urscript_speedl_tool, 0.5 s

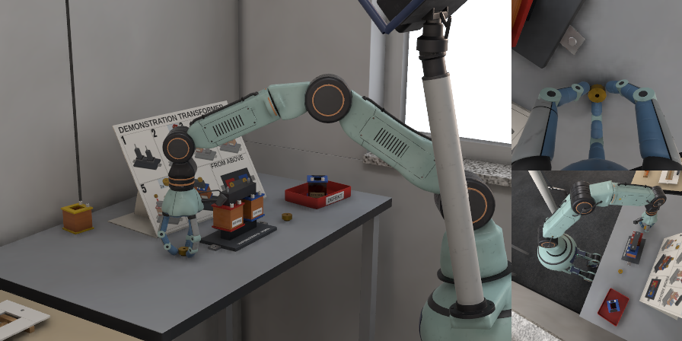R -171 700 1784, 0 100 0, -39 0 -92, 29, tips 0 -21 147, 21 12 147, -20 11 147. Base. Camera 717, 0 28 96, 100 1 0

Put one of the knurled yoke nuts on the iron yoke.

speedl(in_tool([0.000, 0.000, 0.000, 0.00, 0.00, 0.00]), a=5)
rq_move(240)
set_thumb([0.000, 0.013, -0.005])
set_index([-0.012, -0.007, -0.005])
set_middle([0.013, -0.008, -0.006])
set_base([0.000, 0.000, 0.000])
